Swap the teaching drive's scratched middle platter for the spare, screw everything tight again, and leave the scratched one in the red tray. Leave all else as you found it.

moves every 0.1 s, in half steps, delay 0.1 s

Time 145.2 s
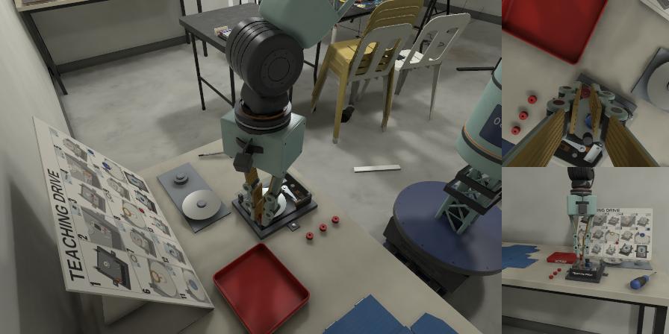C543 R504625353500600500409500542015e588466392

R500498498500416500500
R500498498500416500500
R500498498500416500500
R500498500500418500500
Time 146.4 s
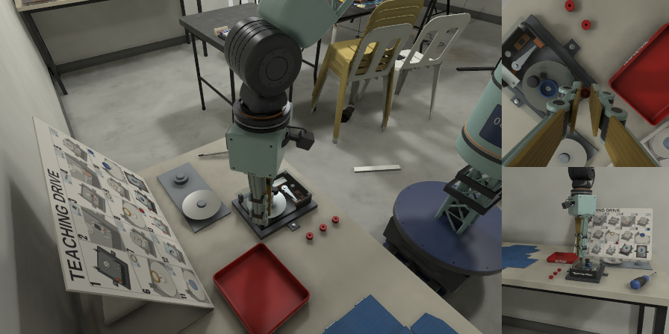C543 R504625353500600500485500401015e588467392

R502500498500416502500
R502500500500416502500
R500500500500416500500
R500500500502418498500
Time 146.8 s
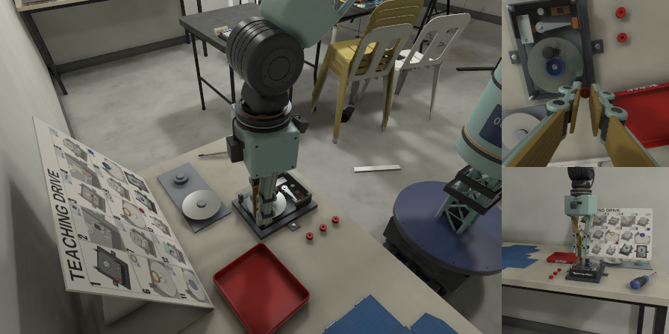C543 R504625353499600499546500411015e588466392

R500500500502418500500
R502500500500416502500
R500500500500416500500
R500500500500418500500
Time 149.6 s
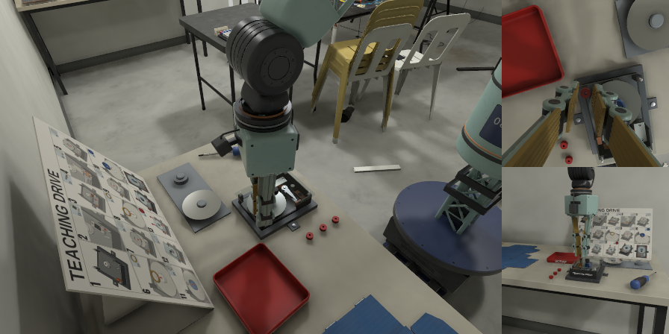C543 R504625353499600499489500599023e588466392

R500500500500584498500
R500500500500584500500
R500500498500584500500
R500500498500584500500
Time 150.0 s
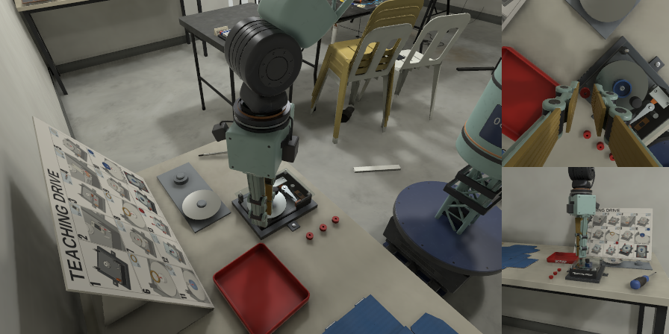C543 R504625353500600500549500587023e588466392

R500500500500584500500
R500498500500582500500
R500498500500582500500
R500502500500584500500
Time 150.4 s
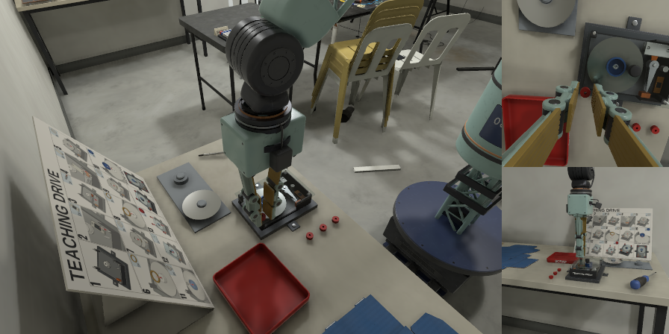C543 R504625353500600500593500535023e588466392

R500500500500584500500
R500500500500582500500
R500500500500582500500
R500500500500584500500
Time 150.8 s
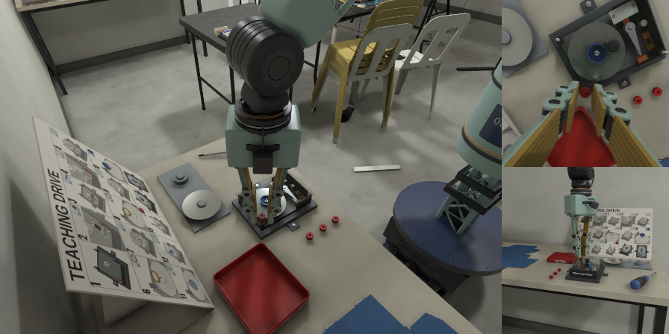C543 R504625353500600500598500482023e588466392

R500500500500584500500
R500500500500582500500
R500500500500582500500
R500500500498582500500
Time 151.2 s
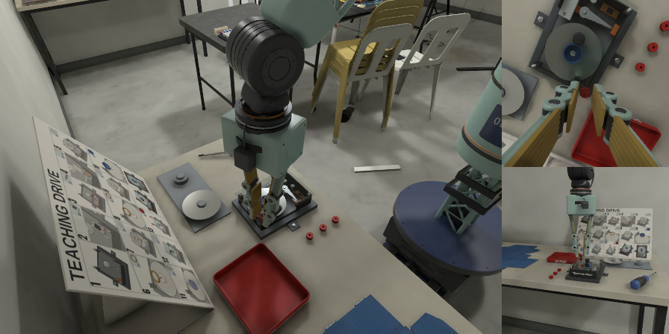C543 R504625353499600500570500428023e588466392

R500500500498584500500
R500500502500584500500
R500500500500582498500
R500500500500582498500
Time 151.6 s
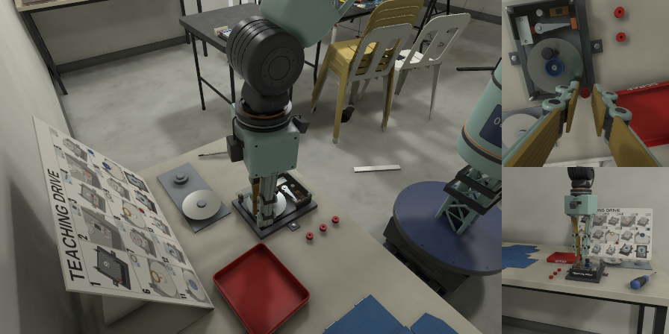C543 R504625353499600500515500401023e588466392

R500500500500584500500
R500500500500584500500
R500500500500584500500
R498500500500584500500
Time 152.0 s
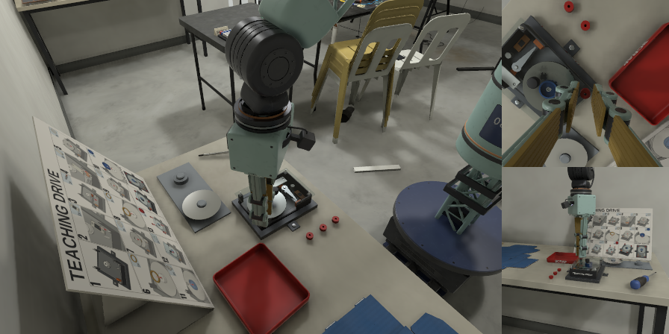C543 R504625353500600500455500411023e588466392

R500500498500582500500
R500498500500582500500
R500500500500584500500
R500500500500584500500
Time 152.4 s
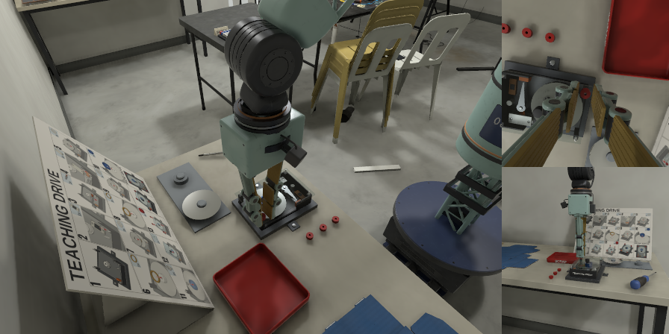C543 R504625353500600500411500454023e588466392

R500500500500582500500
R500500500500582500500
R500500500500584500500
R500500500500584500500
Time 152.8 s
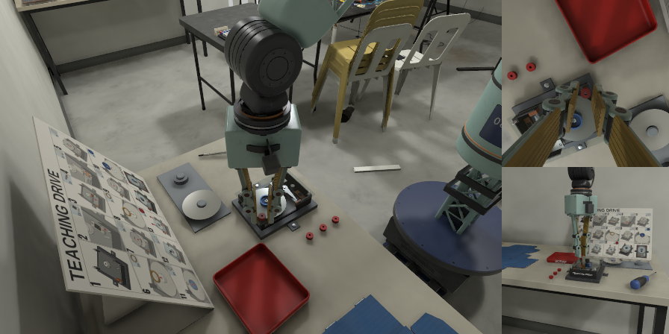C543 R504625353500600500401500514023e588466392

R500500500500582500500
R500500500500582502500
R500500500500580500485
R500498500500552500500
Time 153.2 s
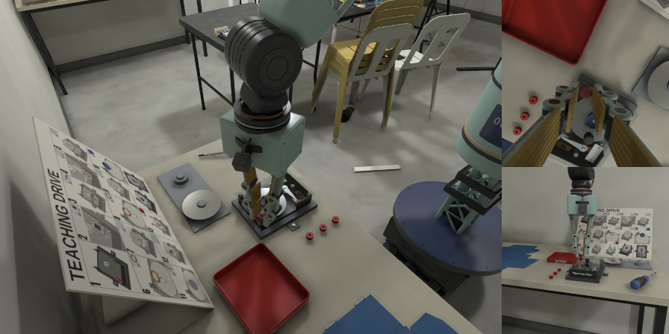C543 R505625353500600500432500574023e588466392

R498500500500520500500
R500500500
hold
hold
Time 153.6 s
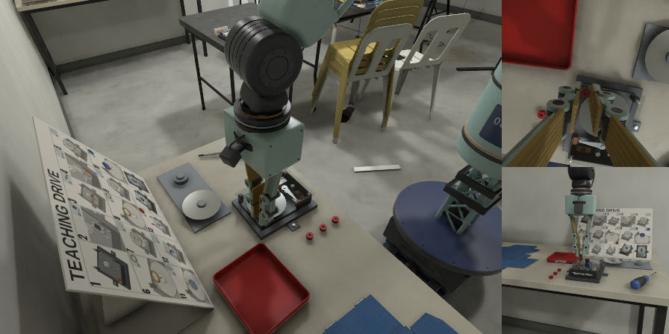C543 R504625353500600500440500580015e588466392

R500500500500496500500
R500500500500468500500
R500500500500436500500
R500500500500420500500
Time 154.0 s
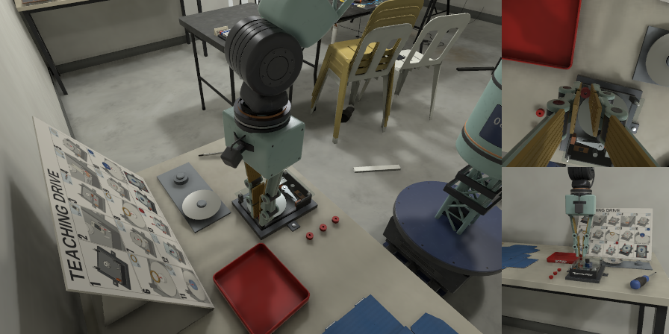C543 R504625353500600500422500563015e588466392

R500500500500418500500
R500500500500418500500
R500500500500416500500
R500500500500416500500
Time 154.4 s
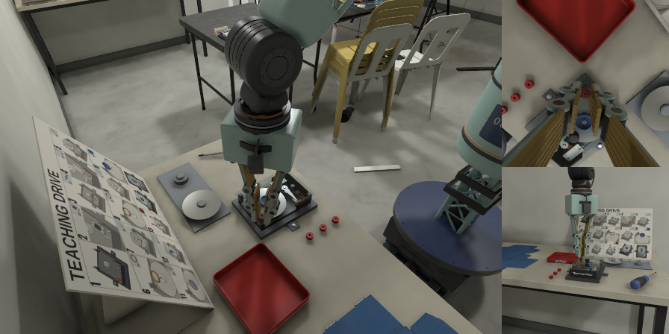C543 R504625353500600500401500515015e588466392

R500500500500418500500
R500500500500418500500
R500500500500416500500
R500500500500416500500
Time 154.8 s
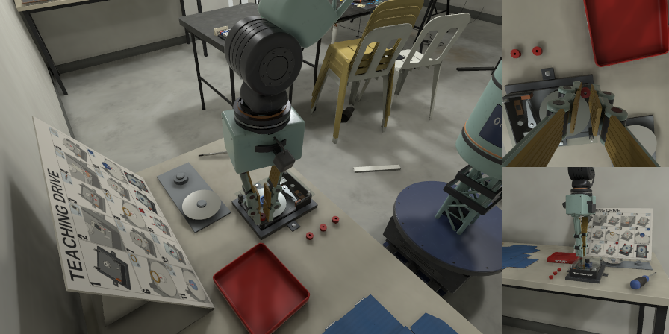C543 R504625353500600500411500454015e588466392

R500500500500416500500
R500500500500416500500
R500500500500418500500
R500500500500418500500
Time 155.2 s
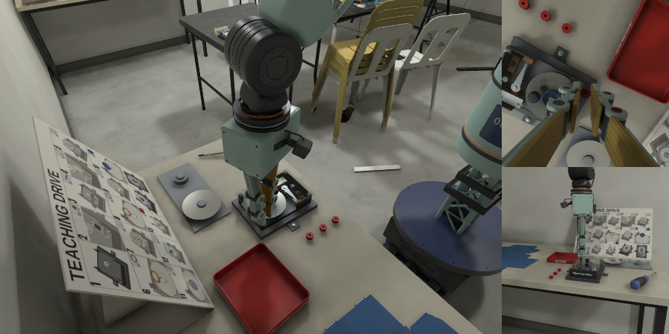C543 R504625353500600500455500411015e588466392

R500500500500416500500
R500500500500416500500
R500500500500416500500
R500500500500416502500
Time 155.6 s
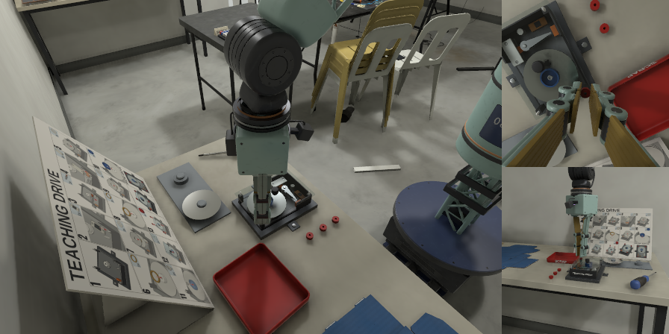C543 R504625353500600500515500401015e588466392

R500500500500418502500
R500500500500418500500
R500500500500418498500
R500500500500416500500
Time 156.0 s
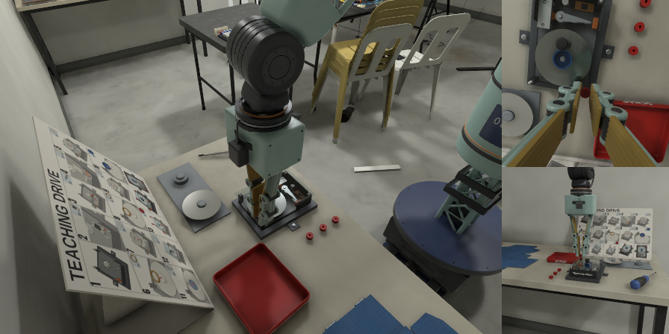C543 R504625353500600500569500428015e588466392

R500500500500416502500
R500502500500416502500
R500502500502418500500
R500502500502418500500
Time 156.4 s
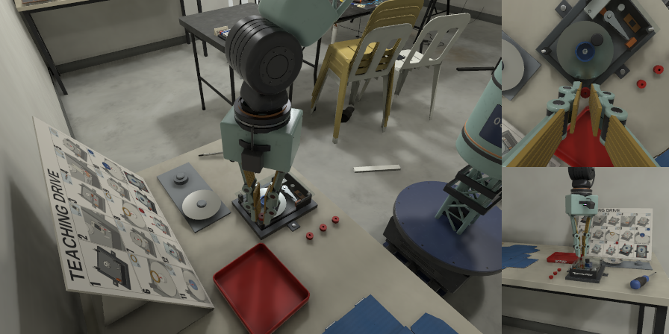C543 R504625353500600499598500482015e588466392

R500502500500416500500
R500502500500416500500
R500502500500416502500
R500502500500416502500
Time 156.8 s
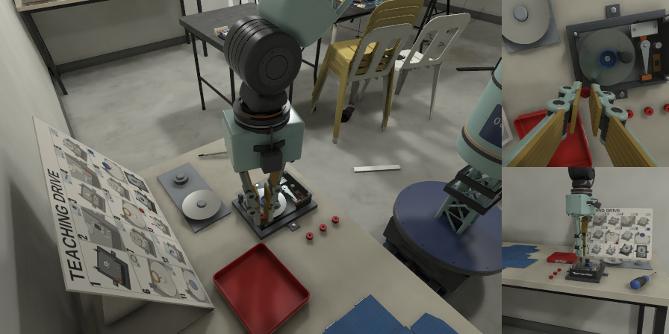C543 R504625353500600500591500542015e588466392

R500502500500418500500
R500502500500418500500
R500502500500416500500
R500502500500416500500
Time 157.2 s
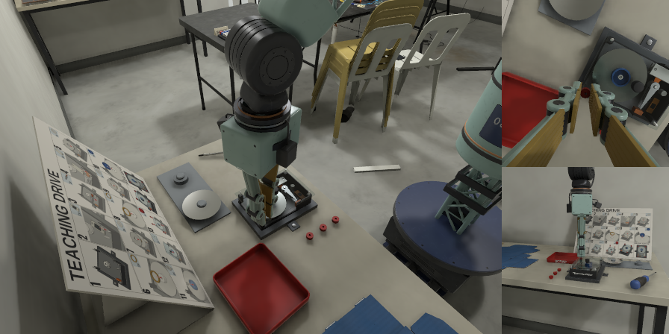C543 R504625353500600500549500587015e588466392

R500502500500418500500
R500502500500418500500
R500502500500424500500
R500502500500454500500
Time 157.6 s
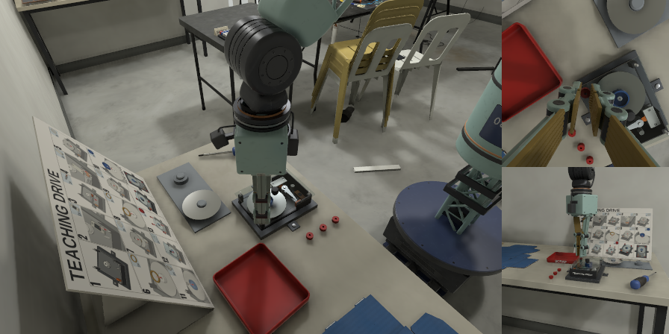C543 R504625353500600500484500599015e588466392

R500502500500484500500
hold
hold
R500502500500502500510
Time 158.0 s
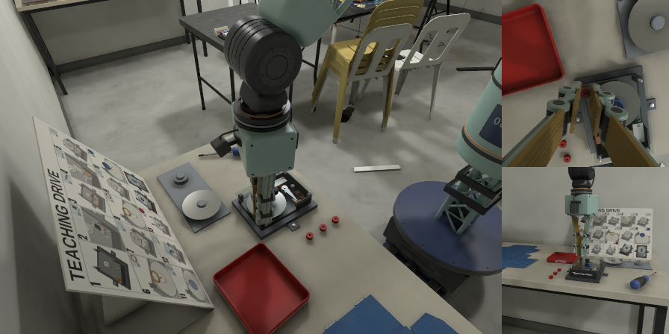C543 R504625353500600500476500597015e588466392

R500502500500502500508
hold
hold
hold
hold
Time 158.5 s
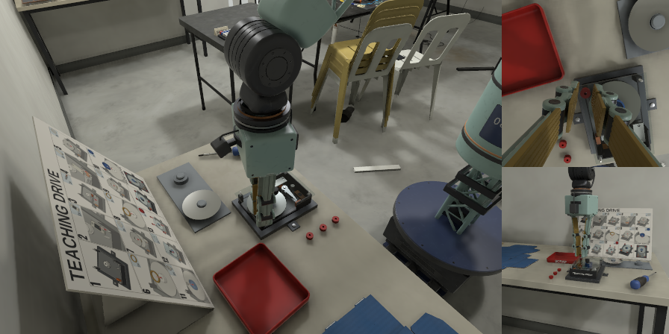C543 R504625353500600500477500597023e588466392

R500498500500508500500
R500500500500538500500
R500500500500568500500
R500500500500582500500
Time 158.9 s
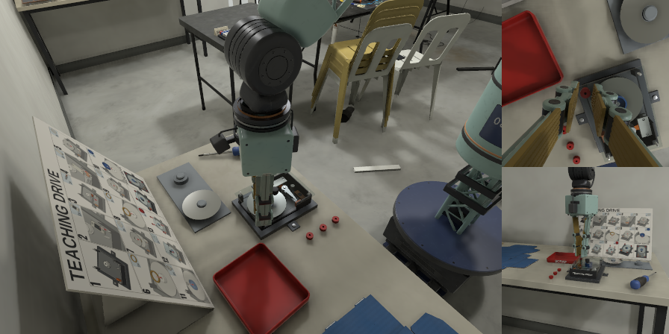C543 R504625353500600500503500600023e588466392

R500500500500584500500
R500500500500584500500
R500500500500584500500
R500500500500582500500
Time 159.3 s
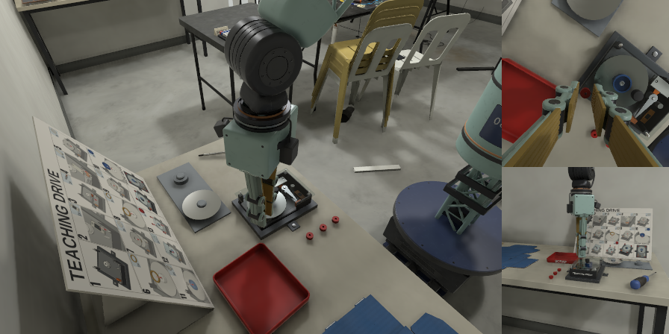C543 R504625353500600500561500579023e588466392

R500500500500582500500
R500500500500582500500
R500500500500584500500
R500500500500584500500
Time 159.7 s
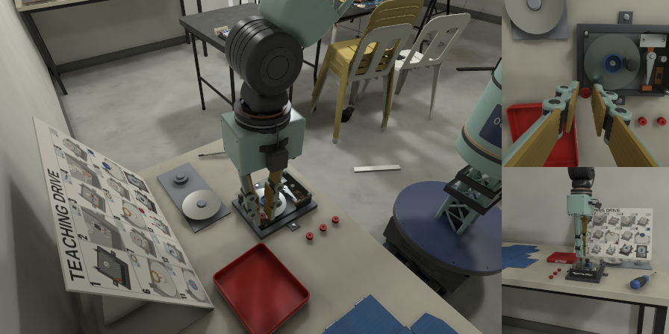C543 R504625353500600500596500529023e588466392

R500500500500584500500
R500500500500582500500
R500500500500582500500
R500500500500584500500
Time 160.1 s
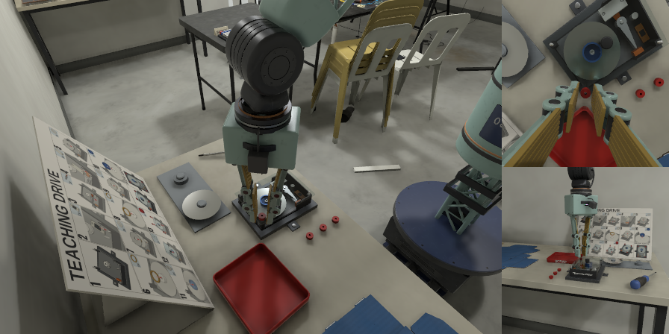C543 R504625353499600500592500461023e588466392

R502500500500584500500
R500500500500582500500
R500500500500582498500
R500500500498584498500
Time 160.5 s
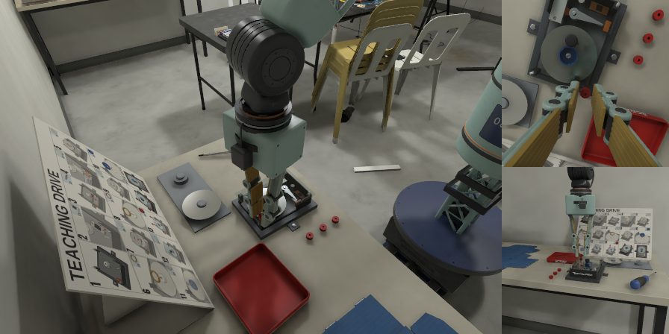C543 R504625353500600500559500419023e588466392

R500500500498584500500
R500500500500582500500
R500500498500582500500
R500500500500584500500
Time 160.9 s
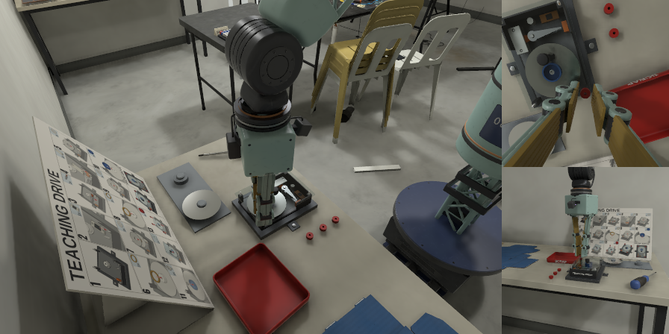C543 R504625353500600500501500400023e588466392

R500498500500584500500
R500500500500584500500
R500502500500582500500
R500500500500582500500
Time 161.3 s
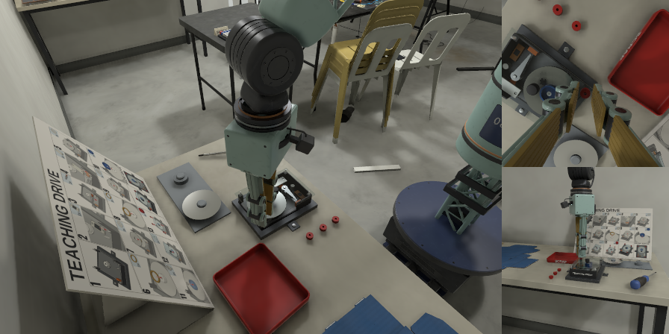C543 R504625353500600500443500418023e588466392

R500498500500584500500
R500500500500584500500
R500500500500582500500
R500500500500582500500
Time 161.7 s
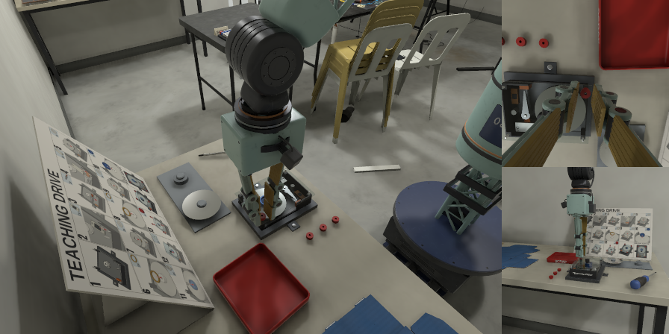C543 R504625353500600500403500474023e588466392

R500500500500584500500
R500500500500584500500
R500500500500582500500
R500500500498582500500
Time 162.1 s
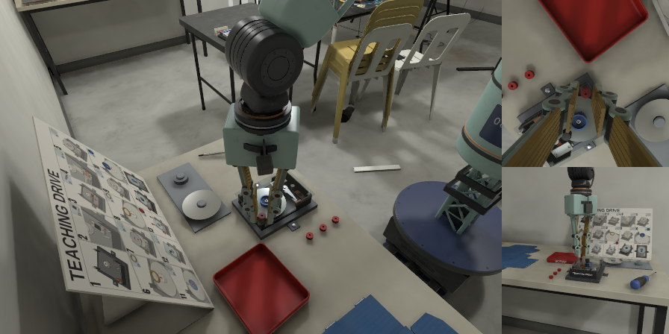C543 R504625353500600500404500528023e588466392

R500500500498584500500
R500500500500584500500
R500500500500570500485
R500500500500538500500
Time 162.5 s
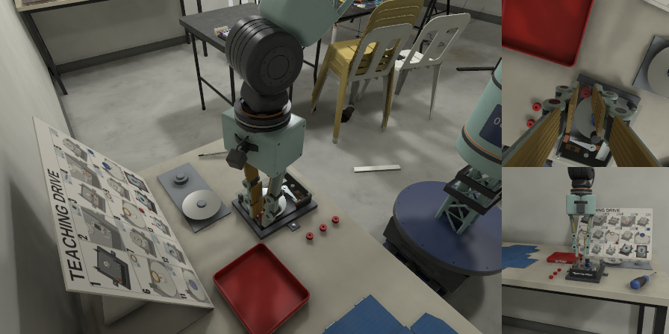C543 R504625353500600500435500576023e588466392

hold
hold
hold
hold
R500500500500486500500
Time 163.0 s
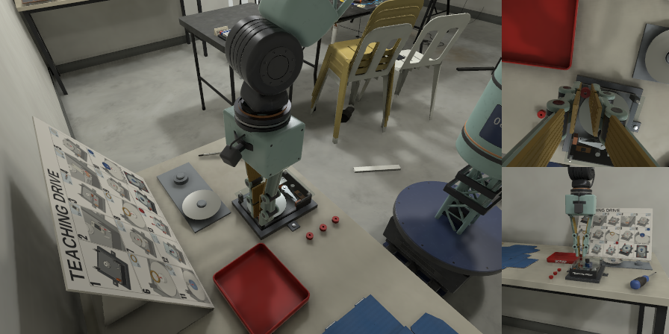C543 R504625353500600500439500579015e588466392

R500500500500456500500
R500500500500428500500
R500500498500418500500
R500500498500418500500
